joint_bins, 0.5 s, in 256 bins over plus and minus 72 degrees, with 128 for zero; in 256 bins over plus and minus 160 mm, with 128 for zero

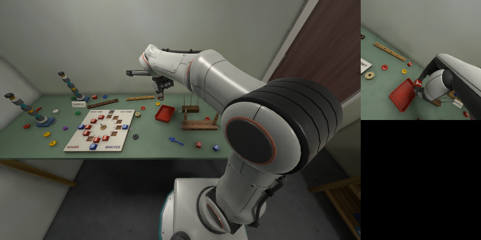R joints -32 4 101 -41 54 32, 593 268 954, -1 -1 -100, 100 -1 -1, 9, tips 22 45 176, 22 87 177, 10 64 88, -15 60 80, -31 60 73. Torso joints 348. Base. Head 0 50. Camera 18 157 1410, 64 0 -77, 0 -100 0

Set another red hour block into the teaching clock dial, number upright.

123 135 125 155 112 91 0 128 128 128 128 128 128 128 128 128 128 128 128 128 128 128 128 128 128 128 128 128
